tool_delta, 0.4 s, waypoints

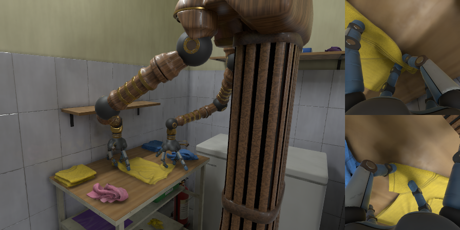R 1 572 1306, 0 100 0, -73 0 -69, 48, tips 0 -33 178, 146 0 157, 0 34 179, -146 0 158. L -349 557 1268, 1 100 2, -66 2 -75, 1, tips 0 12 181, 116 0 177, 0 -9 182, -115 0 177. Base. Camera 592, 0 17 98, 100 -3 0

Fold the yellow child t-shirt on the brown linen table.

R500500500500500500501t500499501i499500500m500501500r500500500 L500487497502499500499t500487493i500500500m500516491r500500500 B500500500
